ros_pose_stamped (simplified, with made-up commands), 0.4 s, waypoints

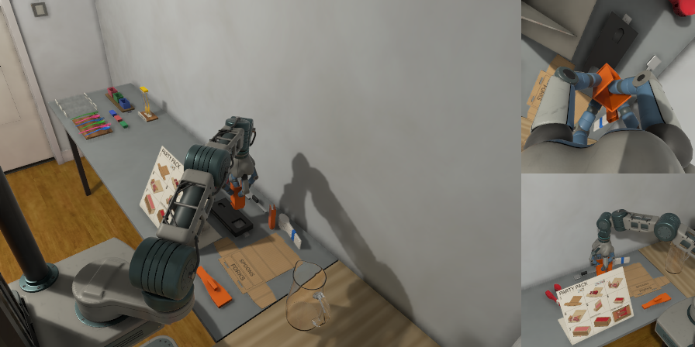R 593 203 155, 1 7 -100, 98 -22 -1, 37, tips 0 -28 156, 14 0 151, 0 28 156, -22 0 155. Base. Camera -14 -651 1012, 51 62 -60, 79 -62 4
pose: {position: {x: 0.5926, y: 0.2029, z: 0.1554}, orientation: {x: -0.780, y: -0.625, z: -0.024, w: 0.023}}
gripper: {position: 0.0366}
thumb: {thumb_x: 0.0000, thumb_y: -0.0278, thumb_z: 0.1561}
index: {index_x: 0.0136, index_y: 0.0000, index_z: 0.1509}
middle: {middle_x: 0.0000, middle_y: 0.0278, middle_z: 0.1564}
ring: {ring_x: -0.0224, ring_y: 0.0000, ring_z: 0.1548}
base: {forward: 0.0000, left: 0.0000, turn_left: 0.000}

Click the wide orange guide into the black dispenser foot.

pose: {position: {x: 0.5733, y: 0.1686, z: 0.1160}, orientation: {x: -0.714, y: -0.699, z: -0.027, w: 0.030}}
gripper: {position: 0.0219}
thumb: {thumb_x: 0.0000, thumb_y: -0.0182, thumb_z: 0.1524}
index: {index_x: 0.0129, index_y: 0.0000, index_z: 0.1502}
middle: {middle_x: 0.0020, middle_y: 0.0129, middle_z: 0.1505}
ring: {ring_x: -0.0134, ring_y: -0.0010, ring_z: 0.1508}
